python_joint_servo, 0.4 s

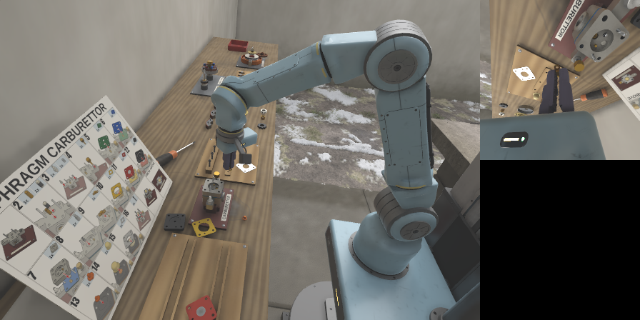R joints -6 20 -16 104 -11 66 14, 522 -54 110, 0 0 -100, 71 70 0, 5. Torso joints 432. Camera 450 539 579, 5 -80 -60, -99 -13 8
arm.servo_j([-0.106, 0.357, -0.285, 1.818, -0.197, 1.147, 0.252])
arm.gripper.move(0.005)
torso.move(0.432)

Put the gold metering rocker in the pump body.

arm.servo_j([-0.241, 0.389, -0.372, 1.752, -0.177, 1.208, 0.717])
arm.gripper.move(0.002)
